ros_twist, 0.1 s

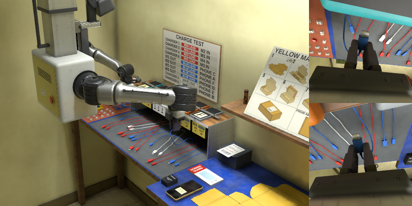R 451 -257 957, 1 0 -100, 0 -100 0, 15. L 450 193 957, 0 0 -100, 0 -100 0, 15. Camera -680 -1661 1854, 54 75 -39, 81 -58 0

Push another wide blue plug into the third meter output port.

right_twist: {linear: {x: 0.025, y: 0.000, z: -0.010}, angular: {x: 0.00, y: 0.00, z: 0.00}}
right_gripper: {position: 0.000}
left_twist: {linear: {x: 0.000, y: 0.000, z: 0.000}, angular: {x: 0.00, y: 0.00, z: 0.00}}
left_gripper: {position: 0.000}
